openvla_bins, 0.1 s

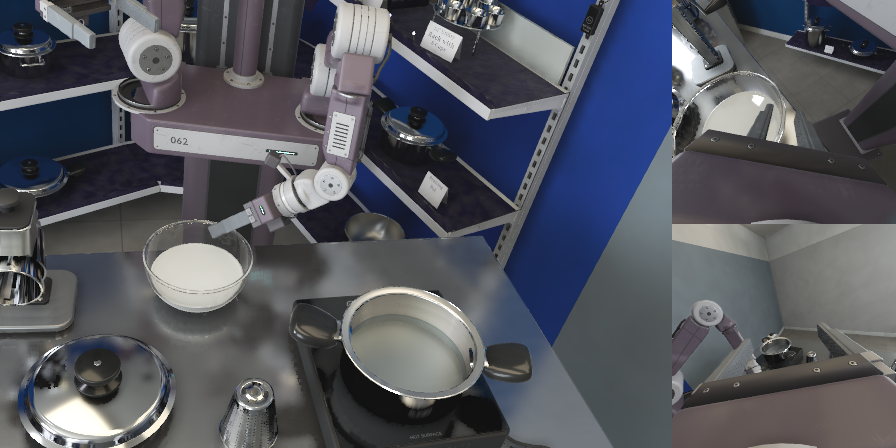R -335 -302 1113, 75 55 -37, -62 38 -69, 110. L -219 7 1380, -84 34 43, 37 -23 90, 38. Camera 983, 17 -77 -62

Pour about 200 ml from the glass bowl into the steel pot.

128 128 128 128 128 128 255 125 131 130 128 128 128 87
